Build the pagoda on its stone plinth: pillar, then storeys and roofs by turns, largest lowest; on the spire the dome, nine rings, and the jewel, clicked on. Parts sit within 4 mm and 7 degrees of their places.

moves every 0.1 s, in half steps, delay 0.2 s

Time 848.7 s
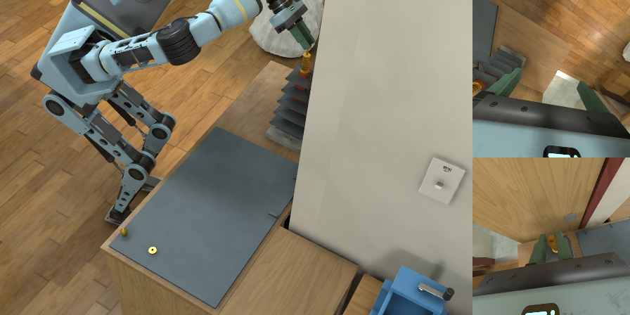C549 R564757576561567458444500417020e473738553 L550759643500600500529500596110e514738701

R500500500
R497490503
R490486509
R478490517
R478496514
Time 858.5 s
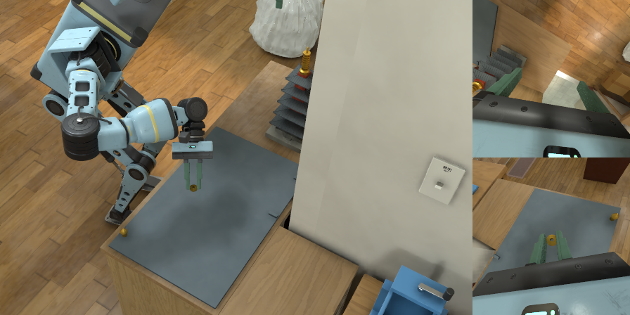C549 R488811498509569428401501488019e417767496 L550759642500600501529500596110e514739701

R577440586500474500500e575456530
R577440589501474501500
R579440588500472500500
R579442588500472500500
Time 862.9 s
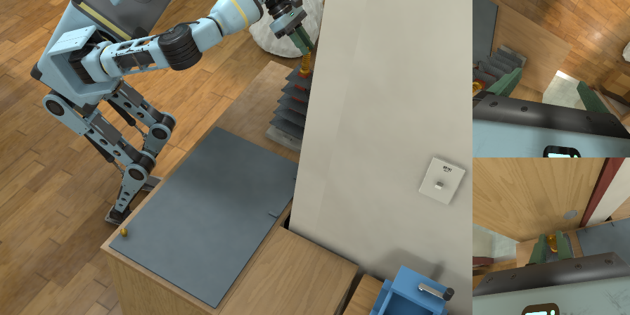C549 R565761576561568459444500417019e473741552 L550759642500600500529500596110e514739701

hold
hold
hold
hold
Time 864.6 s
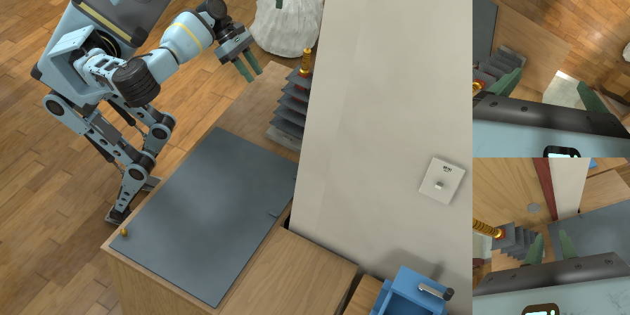C549 R519770549558568456439501421031e443743513 L550759643500600500529500596110e514739701

R401528411500506500500e387550440
R403524413501506501500e382556450
R404526414501506501500e382568461
R404528414
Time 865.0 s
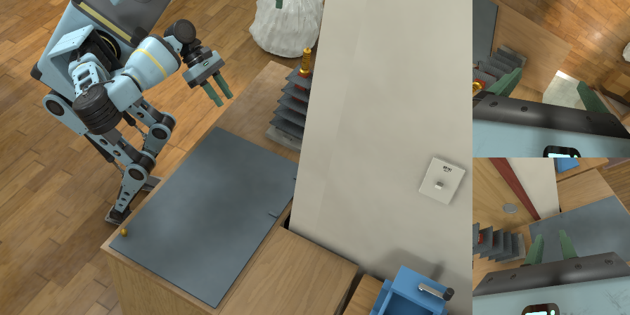C549 R498775530557568455437501422031e418754499 L550759642500600500529500596110e514739701

R404528414500504503500
R404526414499506501500
R404526414500506500500
R403526413500506500500
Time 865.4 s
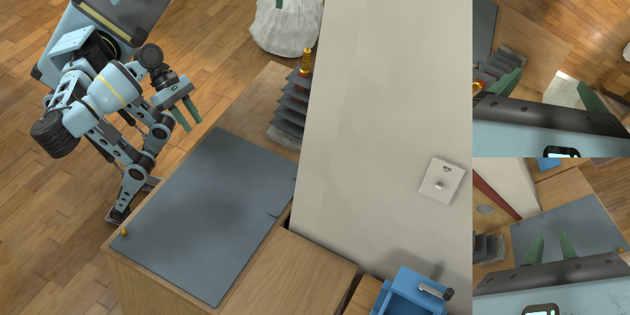C549 R475782510555568452434501425031e389770496 L550759642500600500529500596110e514739701

R403526413
R403526413500504500500
R404528414500506500500
R405536415e414554572
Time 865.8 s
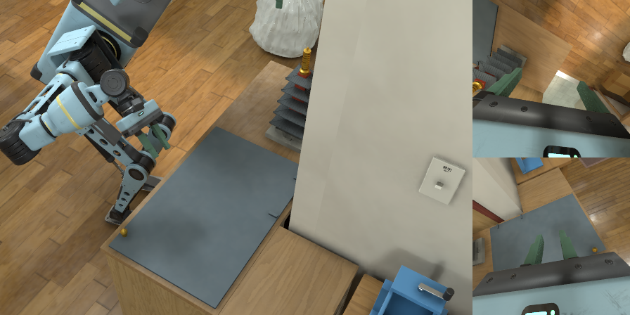C549 R457787493555568451432502426031e361785506 L550759642500600500529500596110e514739701

R411548421500504503500e428550570
R424574434500506503500e437542570
R443598449500506500500e450538567
R465616470500506500500e463534557
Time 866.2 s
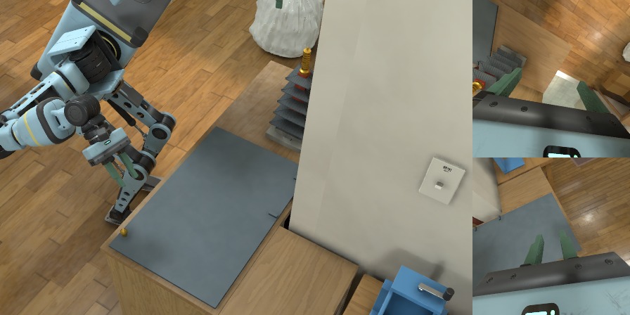C549 R437801475552568449429502429031e344796522 L550759642500600500529500596110e514739701

R486624488499504501500e471510542
R496616498499504501500e479502530
R497598503e486504520
R501568501e495500507
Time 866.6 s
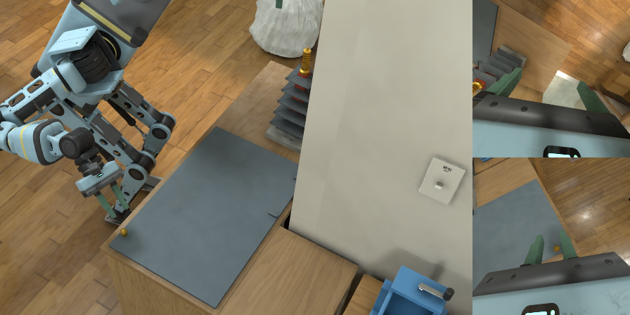C549 R434826473551568447427502432031e337800532 L550759642500600500529500596110e514739701

R500542500e496484498
R500520500e497486497
R500510500e499494499
hold
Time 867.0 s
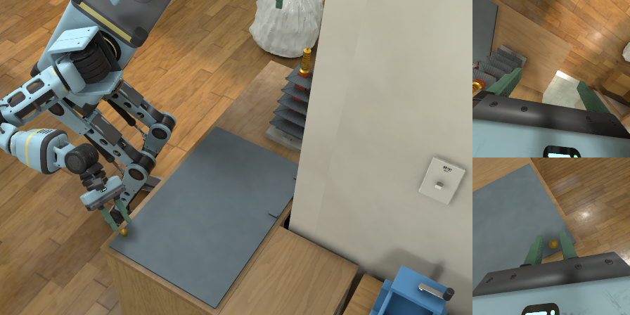C549 R434834473551568447427502432031e336798532 L550759642500600500529500596110e514739701

hold
hold
R501516501
R501532501
R500536500
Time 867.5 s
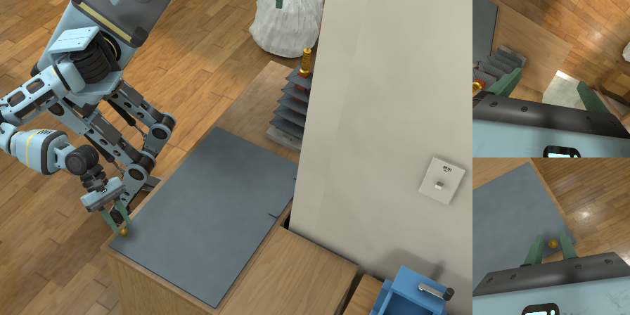C549 R434835473551568447427502432031e336798532 L550759642500600500529500596110e514739701

R500534500
R500524500
R500514500e501500499
Re500494497
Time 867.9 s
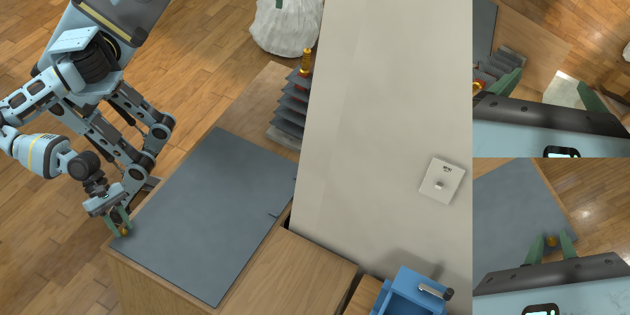C549 R435843473551568447427502432031e337800533 L550759642500600500529500596110e514739701

hold
hold
R500500500500500500479
hold
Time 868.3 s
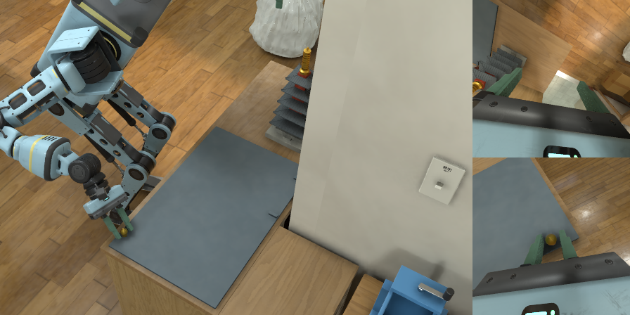C549 R435844473551568447427502432031e337800532 L550759642500600500529500596110e514739701

hold
hold
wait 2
R501484501
R501464501
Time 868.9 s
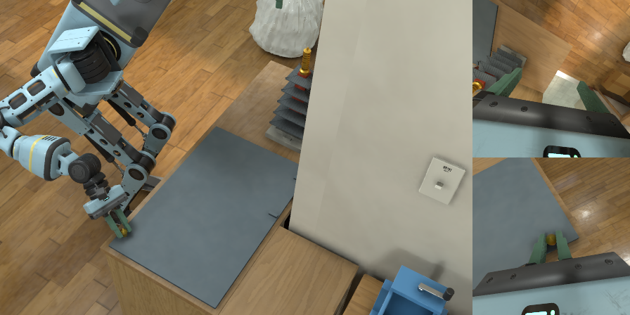C549 R435844473551568447427502432020e337800532 L550759642500600500529500596110e514739701

R503434500
R503408500499498499500
R503390500500496500500e495466491
R505378503500496500500e507472483
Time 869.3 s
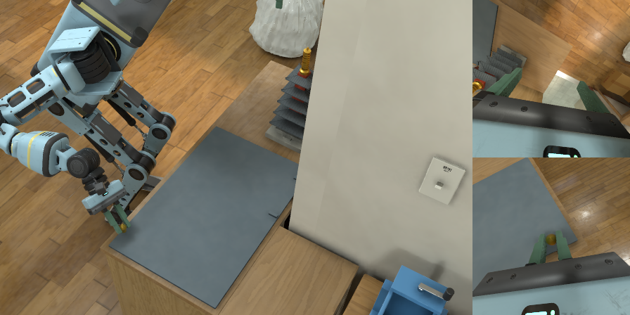C549 R435833473551568447427502432020e336794531 L550759642500600500529500596110e514739701

R520380517501496499500e517476471
R539388532500496497500
R559408551499496499500
R576428566500496500500
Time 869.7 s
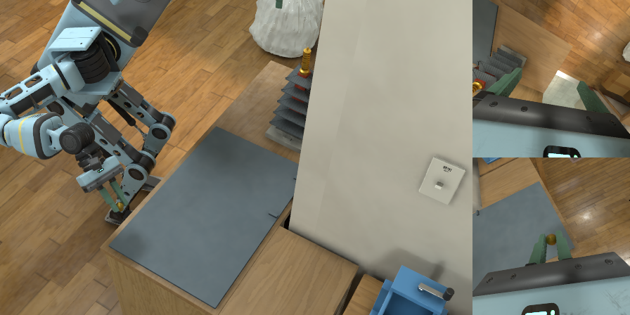C549 R437808475552568449429502430020e339788525 L550759642500600500529500596110e514739701

R585448574500496500500e575472425
R591460577500496500500e594472422
R593464580500496500500e610470423
R592466579500496500500
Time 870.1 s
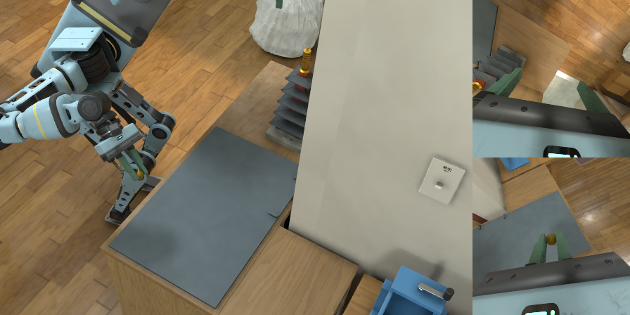C549 R453793490554568451431501427020e355782509 L550759643500600500529500596110e514739701

R591466580500496500500
R592466582500496500500
R593464583500494500500
R592464582
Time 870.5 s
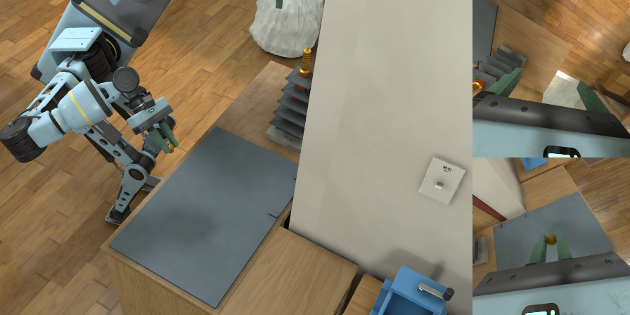C549 R473786507555568452433501425020e385773497 L550759642500600501529500596110e514739701

R592466582500496500500e649456504
R593466583500494500500e639456518
R592464582e633458531
R592466582499496499500e624454545
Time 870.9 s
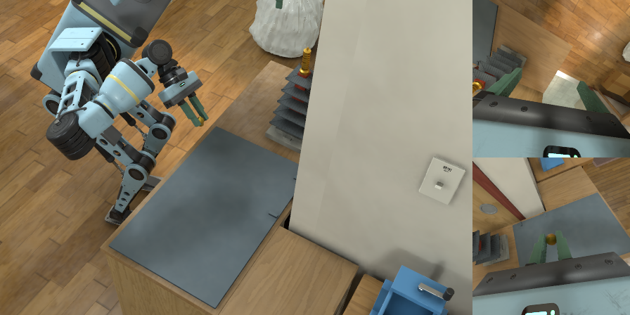C549 R495777527556569454436500423020e418764497 L550759642500600501529500596110e514739701

R593466583499496499500e608444554
R592464582499494499500e596446562
R592464582500494500500e593460567
R592466582e588466574
